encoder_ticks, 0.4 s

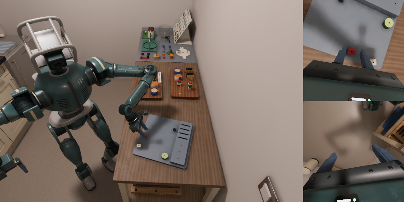R joints 144 87 -122 115 102 -109 29, 333 -417 233, 0 0 -100, 0 100 0, 110. L joints 89 48 -104 123 -127 90 115, 447 230 64, 40 30 -86, 59 -81 -1, 42. Torso joints 394. Base. Camera 976 -233 1011, -51 50 -70, 70 72 0
3690,3040,660,3358,3209,808,2381,110,3058,2594,864,3443,606,3075,3352,42,394,0,0,2048

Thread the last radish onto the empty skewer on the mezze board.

3690,3039,660,3358,3209,808,2381,110,3050,2598,860,3442,597,3070,3353,42,394,0,0,2048
